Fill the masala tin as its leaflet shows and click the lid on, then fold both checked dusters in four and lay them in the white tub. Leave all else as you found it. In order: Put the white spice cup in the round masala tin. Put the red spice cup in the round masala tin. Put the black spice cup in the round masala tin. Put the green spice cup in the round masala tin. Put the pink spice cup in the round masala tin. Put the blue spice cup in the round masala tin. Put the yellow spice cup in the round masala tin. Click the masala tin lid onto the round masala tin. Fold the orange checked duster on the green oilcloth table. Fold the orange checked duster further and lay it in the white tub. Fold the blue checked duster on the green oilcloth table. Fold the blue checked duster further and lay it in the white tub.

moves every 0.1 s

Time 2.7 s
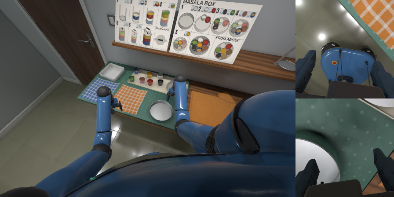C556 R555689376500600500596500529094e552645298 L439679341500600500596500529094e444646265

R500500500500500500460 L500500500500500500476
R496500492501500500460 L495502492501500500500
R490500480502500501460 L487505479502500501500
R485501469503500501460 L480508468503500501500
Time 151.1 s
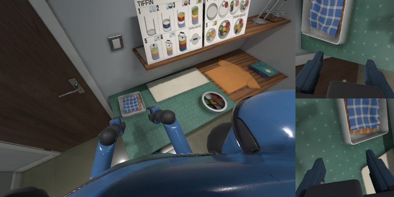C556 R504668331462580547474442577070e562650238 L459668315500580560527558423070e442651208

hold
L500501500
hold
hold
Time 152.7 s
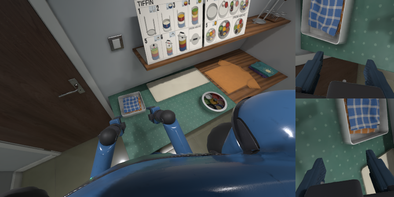C556 R504668331462580547474442577070e562650238 L459668315500580560527558423070e442651208

done
